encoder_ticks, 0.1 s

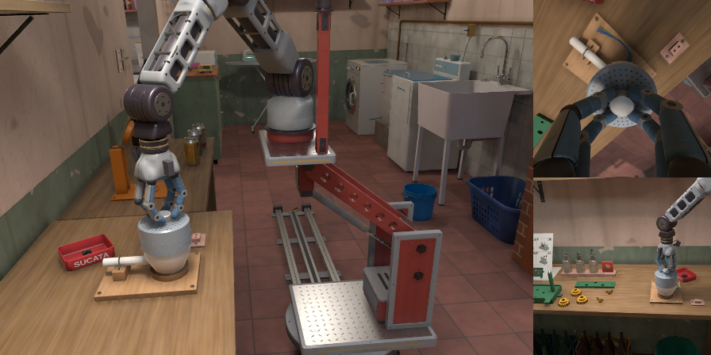R joints -55 46 89 0 45 -169, 568 514 166, 0 0 -100, -72 -69 0, 15, tips 18 -16 146, 18 15 146, -18 15 146, -18 -16 146. Torso joints 529. Camera 391 1418 577, -6 -93 -35, -100 8 -3
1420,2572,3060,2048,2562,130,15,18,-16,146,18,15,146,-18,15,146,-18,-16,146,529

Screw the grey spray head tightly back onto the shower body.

1420,2572,3060,2049,2562,227,0,18,0,139,18,-7,136,-18,-6,137,-18,7,136,529
